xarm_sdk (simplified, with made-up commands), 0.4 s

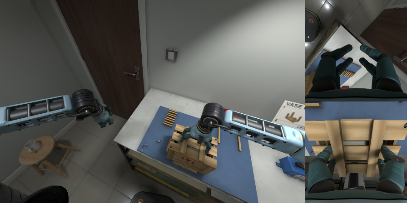R 389 -160 183, 0 0 -100, -27 -96 0, 108, tips 18 -62 131, 19 63 131, -19 63 131, -19 -62 131. L 430 297 233, 34 7 -94, 81 48 33, 16, tips 18 16 131, 19 -16 131, -19 -16 132, -19 16 131. Base. Camera 132 13 712, 68 10 -72, 14 -99 0
right.set_servo_cartesian([388.9, -160.0, 183.2, -179.9, 0.1, -15.7])
right.set_gripper_position(822)
right.move_thumb(18.2, -61.7, 131.4)
right.move_index(18.6, 62.6, 131.0)
right.move_middle(-18.6, 62.6, 131.1)
right.move_ring(-18.6, -61.8, 131.4)
left.set_servo_cartesian([430.5, 296.5, 232.5, 160.5, 6.4, 118.7])
left.set_gripper_position(124)
left.move_thumb(18.3, 16.3, 131.3)
left.move_index(18.6, -16.2, 131.2)
left.move_middle(-18.6, -16.1, 131.6)
left.move_ring(-18.6, 16.2, 131.2)
base.move(0.0, 0.0, 0.0)

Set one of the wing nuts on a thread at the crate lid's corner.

right.set_servo_cartesian([389.2, -167.4, 208.0, -180.3, -0.1, -14.2])
right.set_gripper_position(850)
right.move_thumb(18.2, -65.4, 131.4)
right.move_index(18.6, 64.8, 131.2)
right.move_middle(-18.6, 64.8, 131.3)
right.move_ring(-18.6, -64.6, 131.5)
left.set_servo_cartesian([415.0, 212.9, 180.7, 169.0, 3.8, 117.9])
left.set_gripper_position(127)
left.move_thumb(18.3, 16.1, 131.2)
left.move_middle(-18.6, -16.3, 131.5)
left.move_ring(-18.6, 16.3, 131.2)
